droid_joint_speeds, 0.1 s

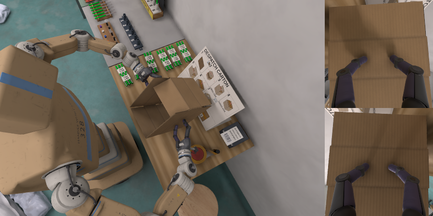R joints 55 52 -73 81 -18 32 -93, 511 -185 215, 39 88 -28, -59 0 -81, 45, tips 0 -31 147, 0 30 147. L joints 51 35 -67 83 -21 15 -97, 508 44 209, 36 -90 -26, 58 0 81, 53, tips 0 34 146, 0 -35 147. Torso joints 538. Base. Camera 280 -353 1133, 19 30 -94, 89 -45 4

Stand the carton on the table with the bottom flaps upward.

[0.27, -0.07, 0.02, 0.09, -0.63, -0.16, 0.80, 0.63, 0.000, 0.000, 0.000, 0.000, 0.000, 0.000, 0.25, 0.10, 0.09, 0.09, -0.68, -0.05, 0.96, 0.57, 0.000, 0.000, 0.000, 0.000, 0.000, 0.000, 0.000, 0.000, 0.000, 0.00]
